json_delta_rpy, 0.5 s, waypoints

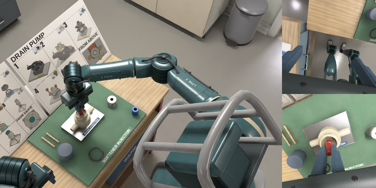R 567 -121 135, 0 1 -100, -12 -99 -1, 11. L 383 228 322, -1 0 -100, 0 -100 0, 110. Base. Camera 59 265 1208, 28 -46 -84, -80 -59 5

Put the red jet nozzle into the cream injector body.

{"right": {"position": {"x": -0.1, "y": -0.2, "z": -27.0}, "grip": 0.08}, "left": {"position": {"x": -0.1, "y": -0.1, "z": 0.0}, "rotation": {"roll": 0.1, "pitch": -0.6, "yaw": 0.0}}, "base": {"forward": 0.2, "left": 0.0, "turn_left": 0.0}}
